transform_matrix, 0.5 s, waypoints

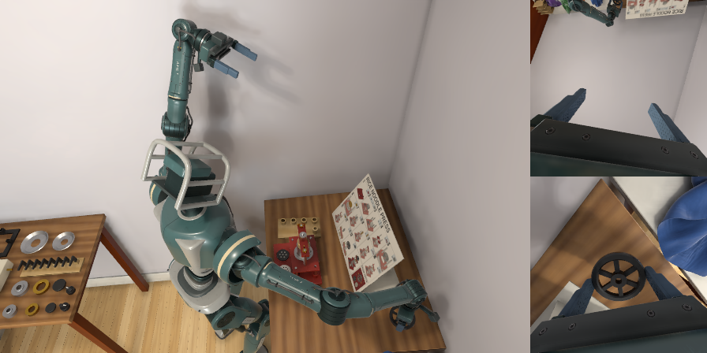R 400 -647 874, 1 0 -100, -94 -34 -1, 89. L 346 19 1670, 33 -86 -39, 91 40 -10, 110. Base. Camera -203 -772 2212, 39 55 -73, 74 -66 -10
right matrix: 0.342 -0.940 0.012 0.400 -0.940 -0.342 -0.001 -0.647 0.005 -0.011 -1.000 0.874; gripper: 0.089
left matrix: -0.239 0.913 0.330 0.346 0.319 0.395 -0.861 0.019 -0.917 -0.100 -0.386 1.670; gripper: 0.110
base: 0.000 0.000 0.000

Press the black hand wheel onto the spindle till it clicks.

right matrix: 0.341 -0.940 0.007 0.396 -0.940 -0.341 0.004 -0.578 -0.001 -0.008 -1.000 1.003; gripper: 0.079
left matrix: -0.239 0.913 0.331 0.346 0.319 0.395 -0.861 0.018 -0.917 -0.100 -0.386 1.670
